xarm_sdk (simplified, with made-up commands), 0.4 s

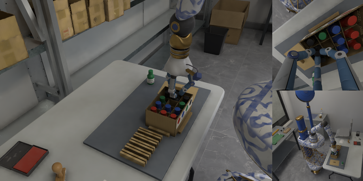R 448 0 652, 0 -1 -100, 74 67 -1, 15, tips 0 -16 145, 13 8 144, -13 7 145. Base. Camera 90 579 1147, 56 -59 -59, -73 -68 -3
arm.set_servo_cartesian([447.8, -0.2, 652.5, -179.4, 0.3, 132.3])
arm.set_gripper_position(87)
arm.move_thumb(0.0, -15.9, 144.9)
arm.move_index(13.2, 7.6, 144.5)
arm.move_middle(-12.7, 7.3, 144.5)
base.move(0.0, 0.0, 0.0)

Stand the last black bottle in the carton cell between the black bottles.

arm.set_servo_cartesian([448.2, -0.1, 646.1, -179.5, 0.4, 132.3])
arm.set_gripper_position(105)
arm.move_thumb(0.0, -17.2, 145.0)
arm.move_index(14.6, 8.7, 144.8)
arm.move_middle(-13.9, 8.5, 144.9)
base.move(-0.1, 0.0, 0.0)
